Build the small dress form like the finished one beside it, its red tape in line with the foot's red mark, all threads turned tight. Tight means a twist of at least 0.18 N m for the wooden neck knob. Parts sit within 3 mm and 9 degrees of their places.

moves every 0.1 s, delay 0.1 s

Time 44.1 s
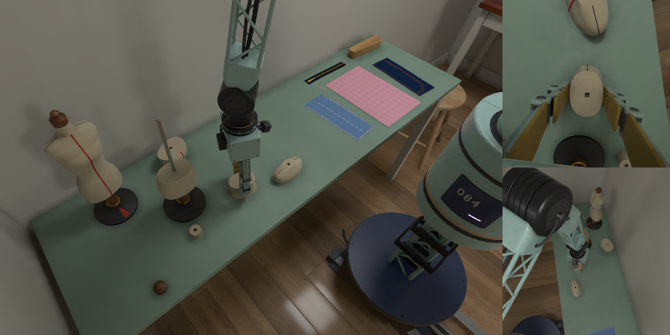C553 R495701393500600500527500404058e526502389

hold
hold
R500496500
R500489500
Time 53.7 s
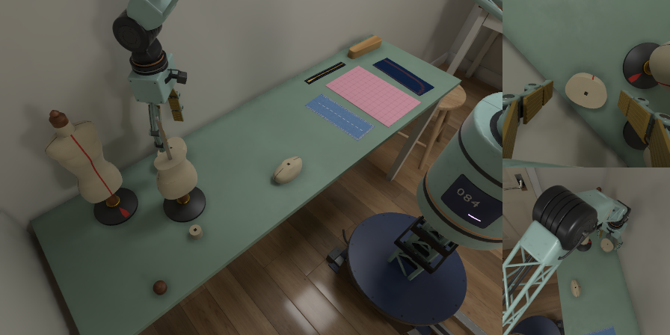C553 R438682422503600499483500401126e520518404

R495518499
R497509499500500502500
hold
R500500499
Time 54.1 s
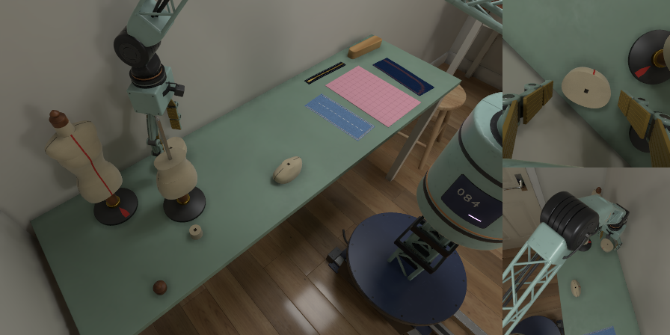C553 R436688421501600500482500402126e518521404

hold
hold
hold
R500506500
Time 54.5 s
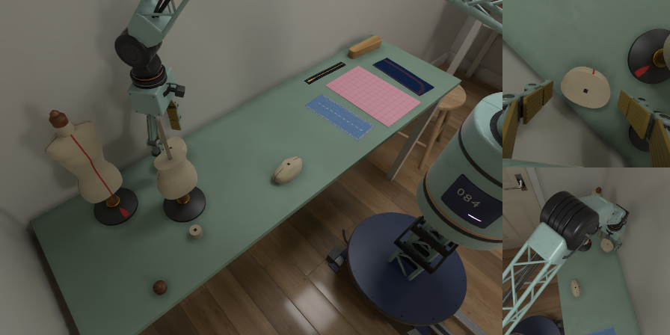C553 R436688421500600500482500402126e519521404

R500512500
R500519500
R500521500
R500521500
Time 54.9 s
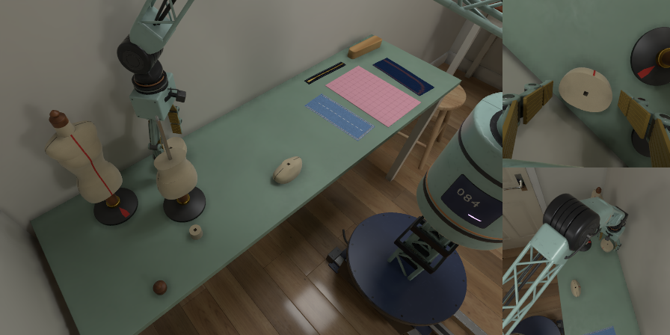C553 R436695421500600500482500402125e517526405

R500518500
R499511500
R499506500
R500503500
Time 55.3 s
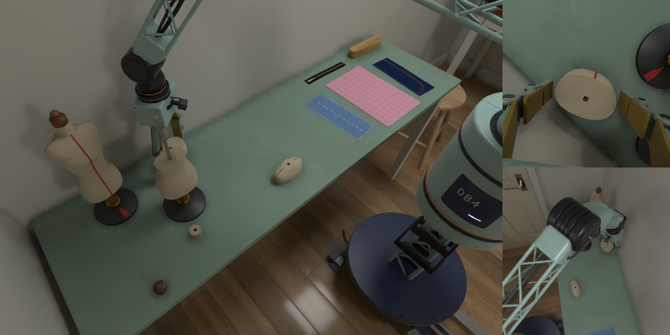C553 R436700421500600500482500402126e515530405

hold
hold
hold
R500500500500500500465
hold
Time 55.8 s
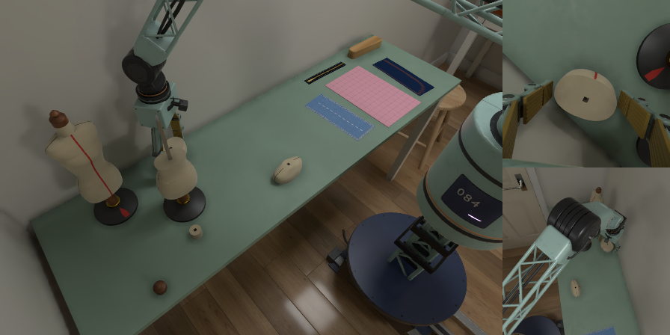C553 R436701421500600500482500402125e515530405

hold
hold
hold
hold
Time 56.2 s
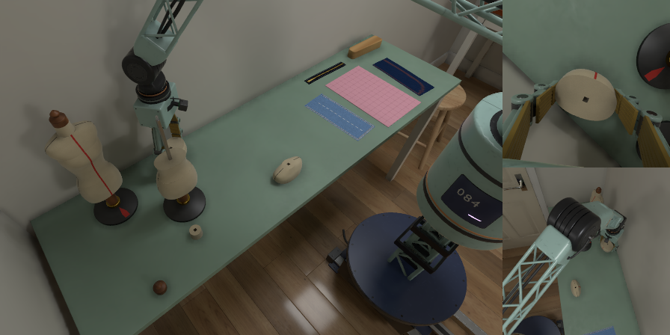C553 R436701421500600500482500402101e515530405

R500500500
R500495500
R501489500500499500500
R506479500500497500500
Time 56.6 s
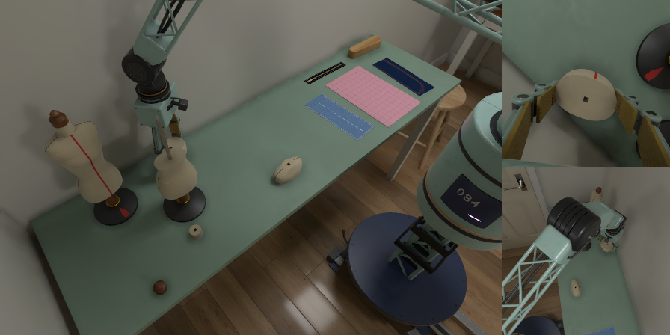C553 R436699421500600500483500402100e516528405

R513472500500494500500
R522464500500488500500
R530460500500484499500
R535460500500482498500
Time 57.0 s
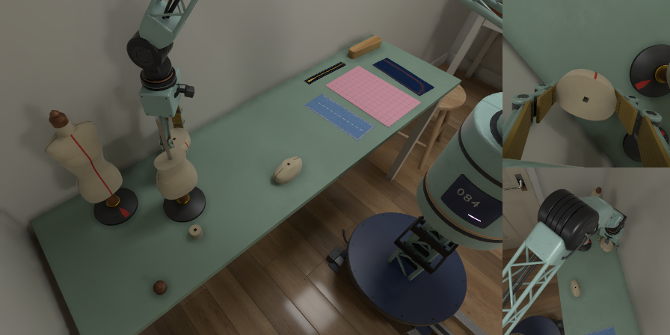C553 R445685421498600500498500400100e523512404

R535463500500481498500
R533467499500481497500
R531469499500481497500
R528470499500481497500
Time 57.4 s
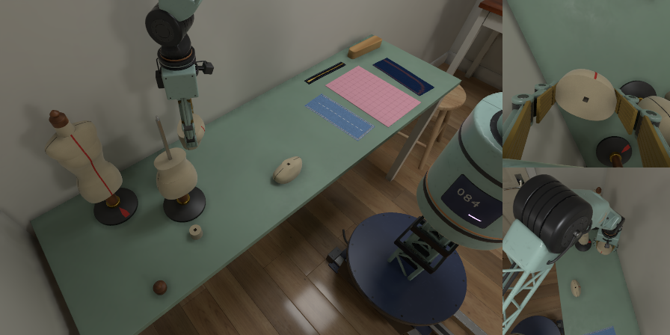C553 R459671421498600500526501403100e533495404

R525470499500481497500
R521471498499481498500
R518473498499481498500
R514474498500481498500
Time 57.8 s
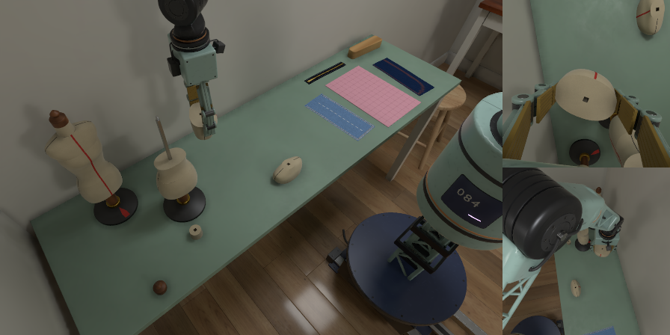C553 R468659420498600500552501414100e542483403

R511475497500481498500
R509475496500481498500
R507476496500481499500
R504477496500481499500
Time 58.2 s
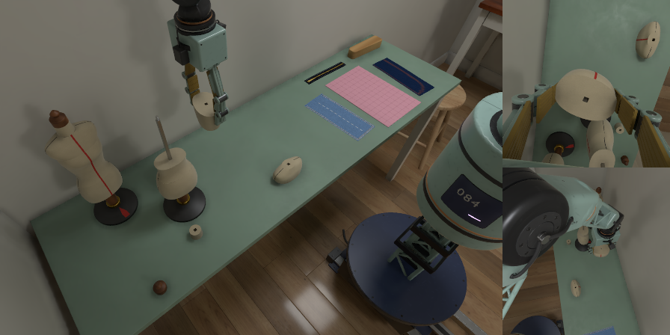C553 R472648419499600500574500432100e549475401

R501478496500481499500
R499478496500482499500
R498479495500482500500
R495479495500481500500
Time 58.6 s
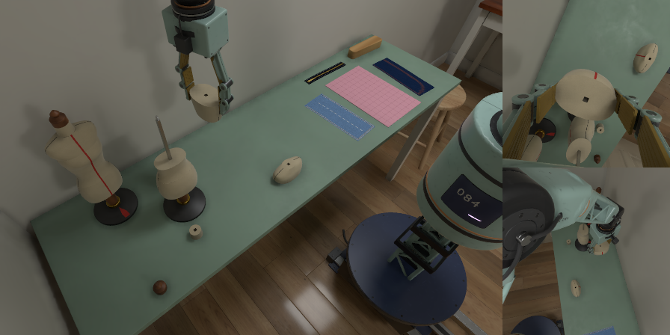C553 R472639417500600500589500455100e553471399

R493480494500481500500
R491481494499481499500
R490481493500481499500
R487482494500482500500
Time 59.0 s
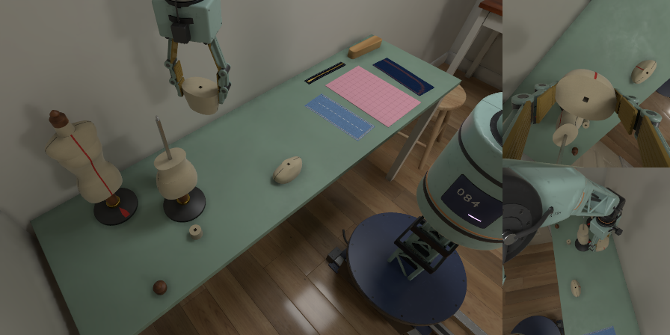C553 R469631415501600500598499482100e555468396

R486483493500482501500
R485483494500481501500
R484483493500481500500
R482484493500481500500
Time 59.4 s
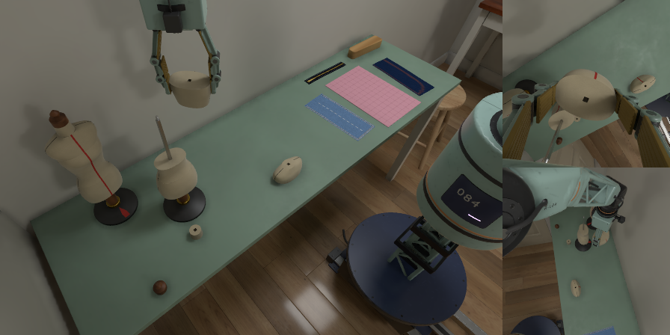C553 R463623412500600500600500510100e555468394

R481485493499482500500
R482484493499481500500
R482483493500481501500
R482484493500481501500
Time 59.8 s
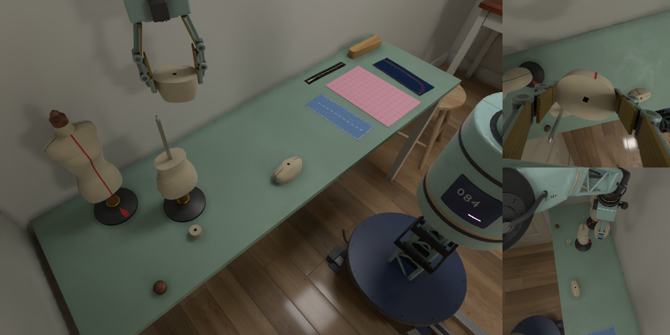C553 R455617409501600500593499537100e553470392

R482484493500482501500
R482484493500482500500
R482484493500481500500
R482484493500481501500
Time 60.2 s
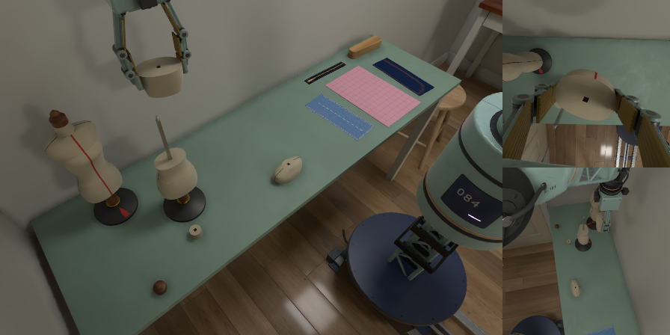C553 R447610406501600501579499561100e550472390

R482485493500482501500
R484485494500484501500
R486488495500487501500
R491492496499490500500
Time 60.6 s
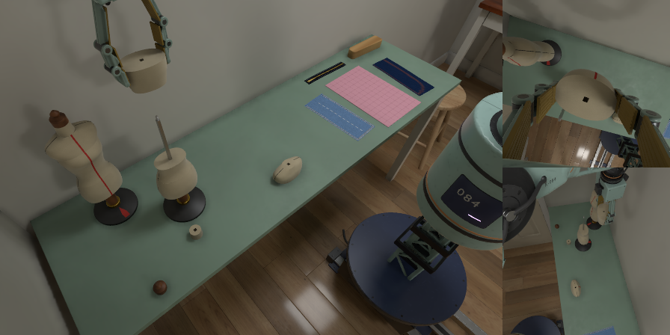C553 R441604403501600501562499578100e548474388

R494494497499493500500
R497498499
hold
R500500500500500501500
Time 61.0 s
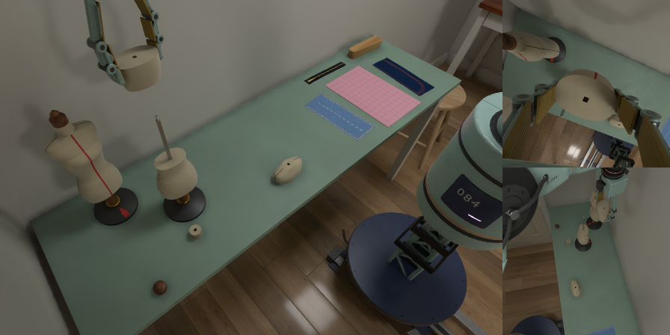C553 R439602402501600500557500582100e547475388

hold
R500499500
R500499499
R503500494
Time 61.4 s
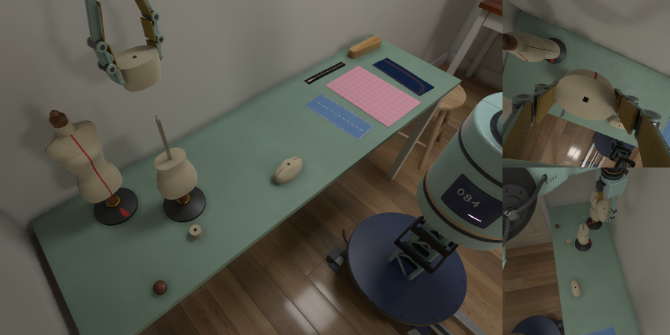C553 R439602402500600500557500582100e548474388

R507500486
R510500478
R513500472
R515499467
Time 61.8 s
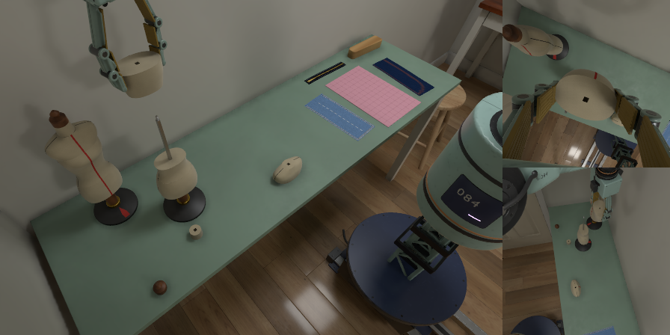C553 R443603394499600500557500582100e551471384

R517500465
R515501468
R512502475500501499500
R508503483
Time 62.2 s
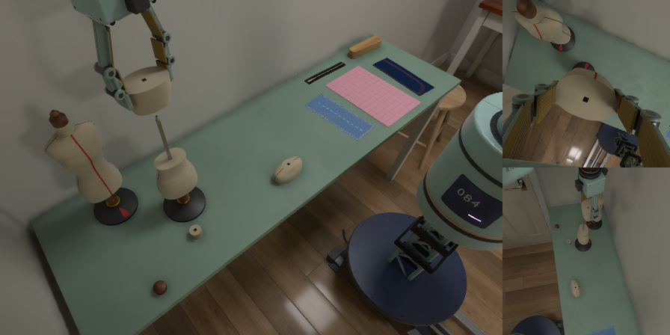C553 R449603381499600501558499582100e555466377

R505505490499500499500
R502507496
R501509499
R500509500
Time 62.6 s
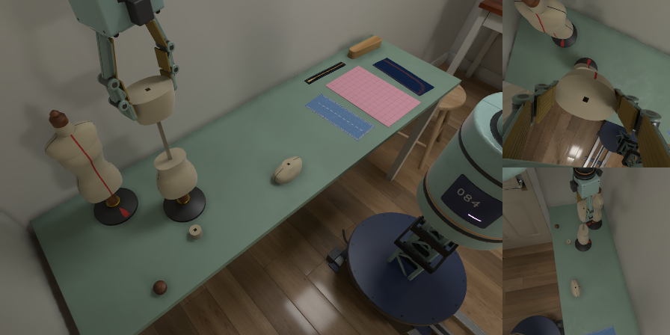C553 R450606378500600501558499582100e555467376

R500508500
R500507500
R500506500
R500504500
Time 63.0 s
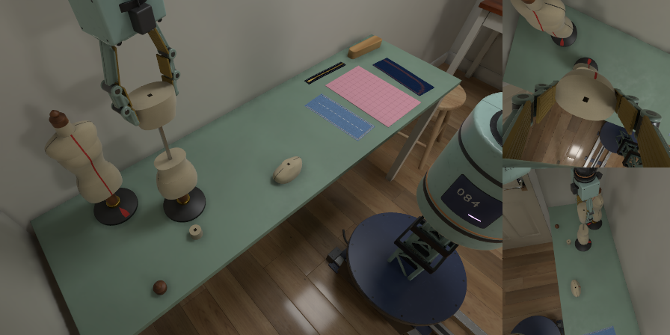C553 R450609378500600500558500582100e553468376

R500503500
R500503500
R500502500
hold
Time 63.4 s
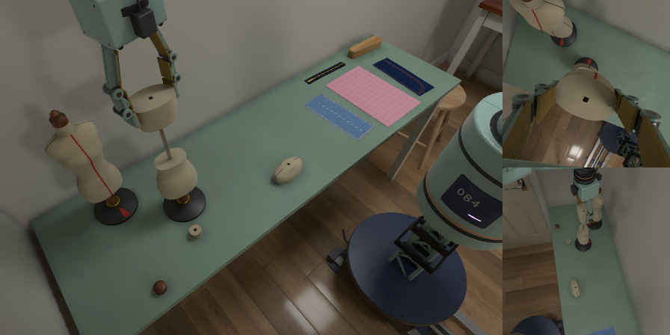C553 R450611378500600500558500582100e553468376

hold
R500504500
R500511500
R500519500
R500525500
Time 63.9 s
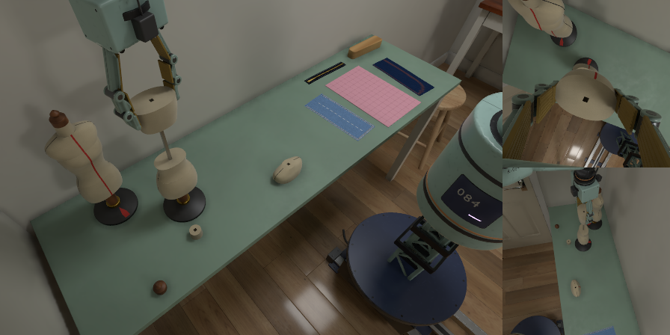C553 R450614378500600500558500582100e551470376

R500532500
R500538500
R500541500
R500539500
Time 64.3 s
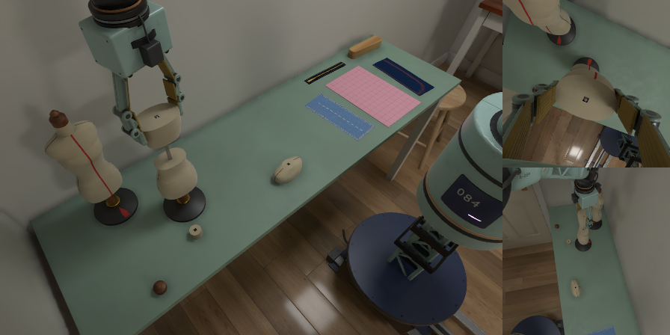C553 R450628379501600500558499582100e545476376

R500534500
R501527500
R501518500
R500511500
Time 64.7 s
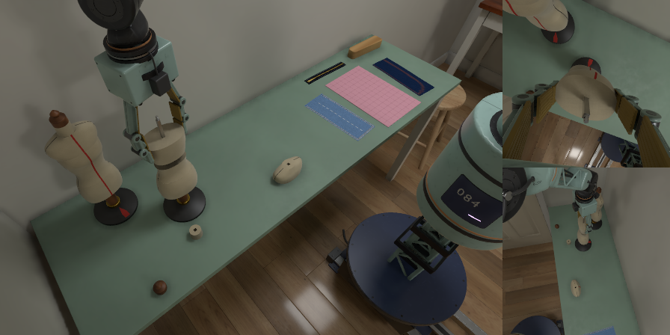C553 R450642379500600500558499582100e540482376

R500507500
R500505500
hold
R500501500500500500518
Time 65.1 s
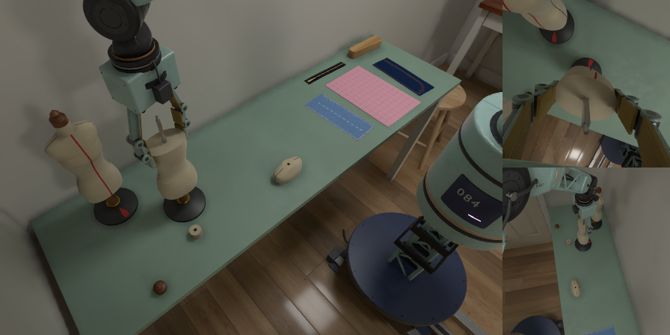C553 R450645379500600501558499582100e539483376

hold
hold
hold
hold
